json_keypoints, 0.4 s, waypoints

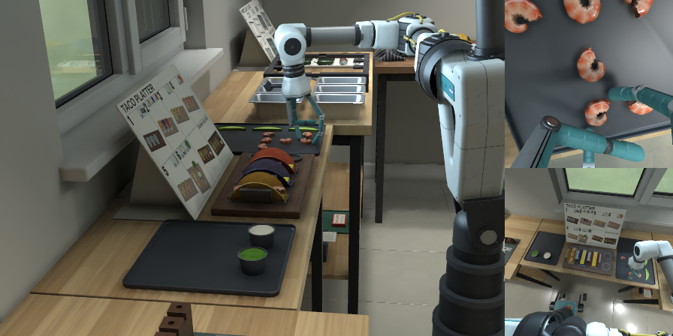R 359 -531 14, -10 -10 -99, -72 -68 14, 67, tips 0 53 154, 29 16 200, -29 16 200. Camera 385 1229 614, 6 -93 -36, -100 -5 -4
{"arm": {"points": [370.9, -519.5, 133.2, 390.1, -501.9, 8.3, 328.1, -561.1, 20.4], "thumb": [0.0, 52.9, 154.4], "index": [28.8, 16.3, 199.8], "middle": [-28.6, 16.5, 199.6]}}

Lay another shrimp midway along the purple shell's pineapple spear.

{"arm": {"points": [370.9, -519.4, 133.2, 387.3, -504.3, 8.8, 330.8, -558.4, 19.9], "thumb": [0.0, 53.0, 154.2], "index": [22.1, 12.8, 199.8], "middle": [-23.5, 13.2, 199.6]}}
